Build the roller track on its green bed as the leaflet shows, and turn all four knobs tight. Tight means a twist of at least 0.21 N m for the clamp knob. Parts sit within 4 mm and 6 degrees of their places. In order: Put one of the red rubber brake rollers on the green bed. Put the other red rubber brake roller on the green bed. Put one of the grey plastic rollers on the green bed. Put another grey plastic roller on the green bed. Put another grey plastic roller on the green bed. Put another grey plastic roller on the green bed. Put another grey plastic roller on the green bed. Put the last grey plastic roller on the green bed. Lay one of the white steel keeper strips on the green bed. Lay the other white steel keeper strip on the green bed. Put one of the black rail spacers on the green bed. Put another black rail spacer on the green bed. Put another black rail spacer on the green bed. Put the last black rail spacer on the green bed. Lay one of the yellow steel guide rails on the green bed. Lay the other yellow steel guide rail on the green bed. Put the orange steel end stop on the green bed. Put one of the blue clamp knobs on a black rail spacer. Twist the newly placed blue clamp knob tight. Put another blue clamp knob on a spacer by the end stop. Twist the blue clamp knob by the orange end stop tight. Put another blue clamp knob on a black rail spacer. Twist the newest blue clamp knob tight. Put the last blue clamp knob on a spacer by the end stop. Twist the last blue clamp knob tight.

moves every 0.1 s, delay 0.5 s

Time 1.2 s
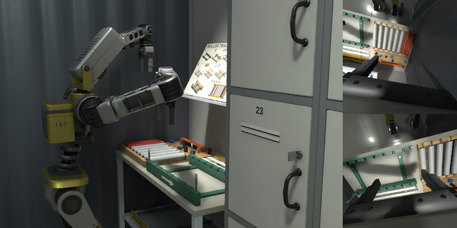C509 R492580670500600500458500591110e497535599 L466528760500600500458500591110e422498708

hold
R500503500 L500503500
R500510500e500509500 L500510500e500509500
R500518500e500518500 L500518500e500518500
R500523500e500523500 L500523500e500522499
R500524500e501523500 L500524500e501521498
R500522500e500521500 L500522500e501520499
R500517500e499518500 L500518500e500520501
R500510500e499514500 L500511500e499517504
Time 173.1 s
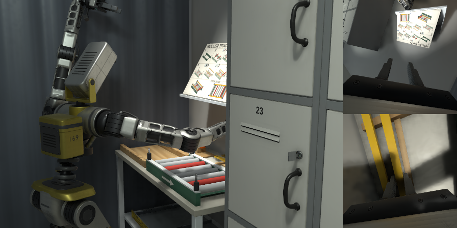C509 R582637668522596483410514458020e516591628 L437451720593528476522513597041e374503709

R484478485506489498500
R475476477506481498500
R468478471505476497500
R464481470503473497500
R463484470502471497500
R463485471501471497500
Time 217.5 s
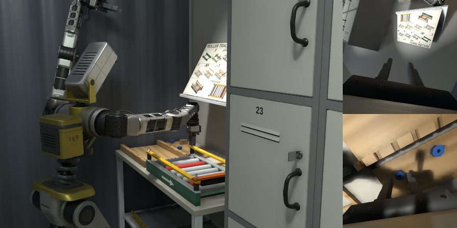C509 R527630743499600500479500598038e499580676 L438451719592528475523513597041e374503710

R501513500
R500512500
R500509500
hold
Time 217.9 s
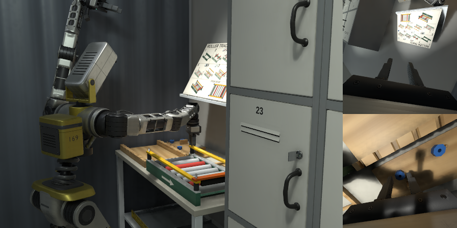C509 R527631743500600500479500598038e499580676 L438451719592528475523513597041e374503710

hold
R500500500
hold
R500500500500500500462
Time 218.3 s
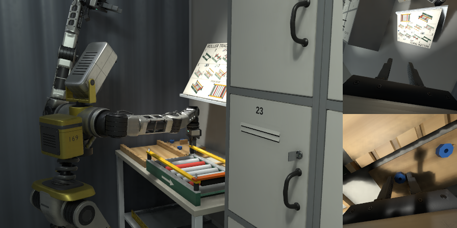C509 R527636743500600500478500597038e499583676 L438451719592528475523513597041e374503710

hold
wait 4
R500499500
R499493499500498500500
R496487497500495500500
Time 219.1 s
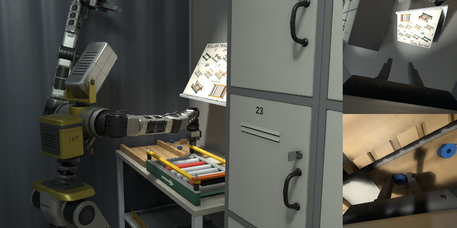C509 R527637743500600500478500597033e499583676 L438451719592528475523513597041e374503710

R490483491500491499500
R483483484500487499500
R477485478500485500500
R472488474500483500500
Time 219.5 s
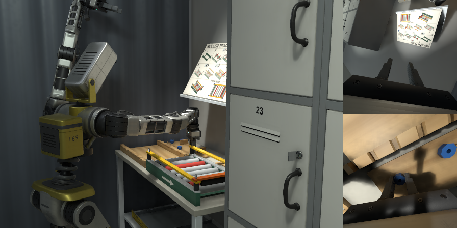C509 R527636743500600500477500597027e499582676 L438451719592528475523513597041e374503710

R470490472499482500500
R469492471499483500500
R469492471499483501500
R469492471499482501500
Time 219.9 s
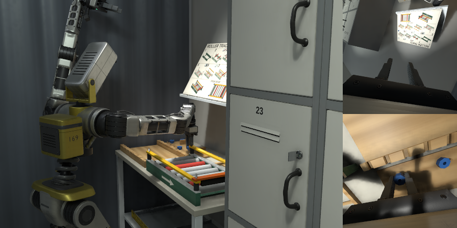C509 R520629736502600501460500591027e507582665 L438451719592528475523513597041e374503710

R471492471499482500500e508495479
R471492471499483500500e507492479 Le500500499
R473490471499483501500
R475489471499482501500e505490482
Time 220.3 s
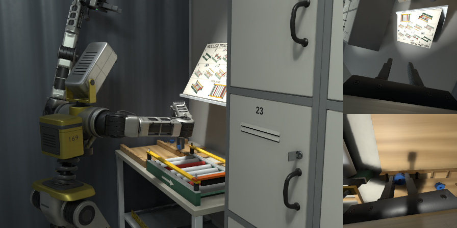C509 R507625724502600501437501578027e513583653 L438451719592528475523513597041e374503710

R477488471499482501500e505485482
R478488472499483501500e503488483
R479487472499483501500
R481486472499482501500
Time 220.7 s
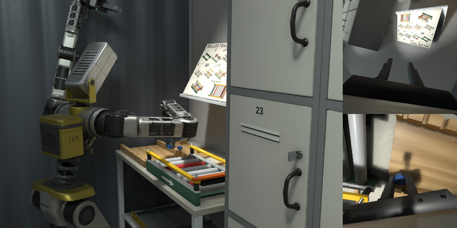C509 R494621711502600501419501558027e516581644 L438451719593528475523513597041e374503710

R482486473499482501500e502491486
R482486473499482501500e501484485
R482486474499483501500e500485486 Le500501503
R483487475499485501500
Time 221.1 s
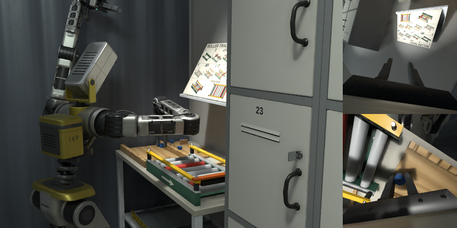C509 R484615699502600501406501535027e517576636 L438451719592528475523513597041e374503710

R487490481500488500500
R491494487500491500500
R495498493
hold
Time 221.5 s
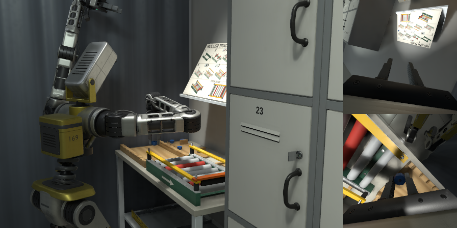C509 R476609687501600500400501508027e518571630 L438451719592528475523513597041e375503710

R500502500
hold
R500502500
R500502501
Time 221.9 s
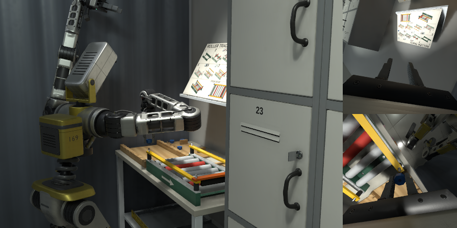C509 R472606680500600500400500495027e518569628 L438451719592528475523513597041e374503710

hold
R500501500
hold
hold
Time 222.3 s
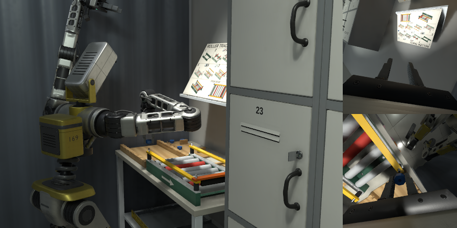C509 R472607680500600500400500495027e518570627 L438451719592528475523513597041e374503710

R501504496
R502508492500499500500
R501507494
R500505498
R500504500
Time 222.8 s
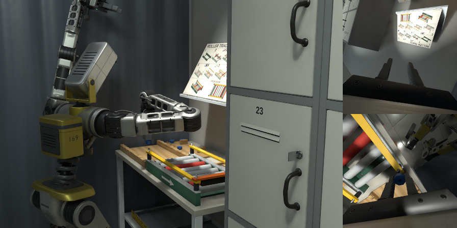C509 R472607680500600500400500495027e518570627 L438451719592528475523513597041e374503710

R500504500
R500505500
R500506500
hold
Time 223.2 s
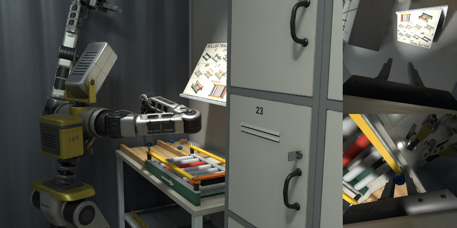C509 R472610678500600500400500494027e518571625 L438451719592528475523513597041e375503710

hold
hold
R500503500
R500506500
